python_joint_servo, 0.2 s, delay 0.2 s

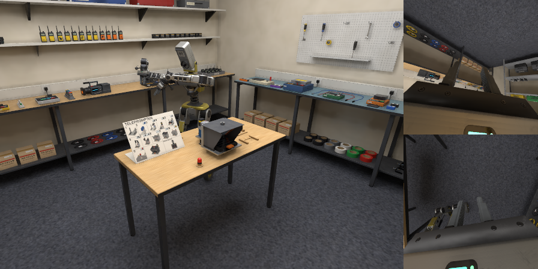R joints 153 92 -111 120 -76 114 32, 308 -399 368, 26 0 -97, 0 -100 0, 30. L joints 104 14 -90 84 -68 56 -14, 467 -121 327, 8 -63 -77, 99 14 0, 49. Torso joints 432. Base. Camera 2283 1222 874, -82 -40 -39, -44 90 -1
right.servo_j([2.679, 1.597, -1.938, 2.097, -1.331, 1.992, 0.557])
right.gripper.move(0.030)
left.servo_j([1.817, 0.243, -1.564, 1.461, -1.180, 0.984, -0.245])
left.gripper.move(0.049)
torso.move(0.432)
base.move(0.000, 0.000, 0.000)

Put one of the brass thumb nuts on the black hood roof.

right.servo_j([2.682, 1.604, -1.934, 2.101, -1.330, 1.997, 0.557])
left.servo_j([1.820, 0.240, -1.565, 1.464, -1.183, 0.982, -0.239])
base.move(0.064, 0.003, 0.099)
